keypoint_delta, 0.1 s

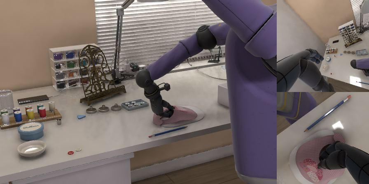R 118 559 1431, 71 37 60, -28 93 -24, 0, tips 17 36 107, 26 43 108, 7 43 108. L 57 51 1206, 0 100 0, 93 0 -36, 83, tips 17 11 104, 26 -92 107, 7 -92 107. Camera 601, -1 32 95, 100 4 0

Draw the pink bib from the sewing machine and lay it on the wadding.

R511502499498487511497496509t505535481i500476484m500484492 L500500500
